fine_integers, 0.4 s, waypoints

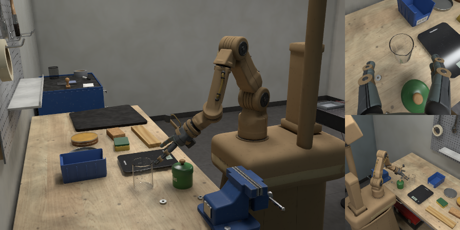R 420 24 127, 66 -35 -67, -48 -88 0, 106, tips 0 -63 122, 10 63 123, -10 63 123. Camera 722 1049 580, -31 -91 -29, -95 33 -2
41968,2444,12652,26162,-6622,11697,10590,0,-6349,12228,967,6252,12322,-967,6251,12322

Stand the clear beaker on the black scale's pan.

43148,1875,11400,26166,-6617,11696,9677,0,-5494,12436,967,5790,12432,-967,5789,12432
